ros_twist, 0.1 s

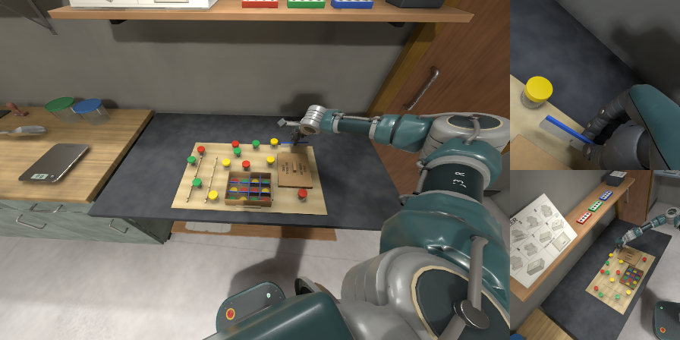R 592 -403 78, 0 -1 -100, 93 -36 0, 0, tips 14 42 124, 23 54 126, 6 54 125, -10 40 61, -21 39 56. Base. Head -21 52. Camera 124 -33 607, 57 -22 -79, -36 -93 0

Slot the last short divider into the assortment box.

twist: {linear: {x: -0.029, y: 0.088, z: 0.055}, angular: {x: -0.03, y: -0.08, z: 0.60}}
gripper: {position: 0.000}
thumb: {thumb_x: 0.000, thumb_y: 0.000, thumb_z: 0.000}
index: {index_x: 0.000, index_y: 0.000, index_z: 0.000}
middle: {middle_x: 0.000, middle_y: 0.000, middle_z: 0.000}
ring: {ring_x: 0.000, ring_y: 0.000, ring_z: 0.000}
little: {little_x: 0.000, little_y: 0.000, little_z: 0.000}
cmd_vel: {linear: {x: 0.000, y: 0.000}, angular: {z: 0.00}}
head: {pan: 0.00, tilt: 0.00}
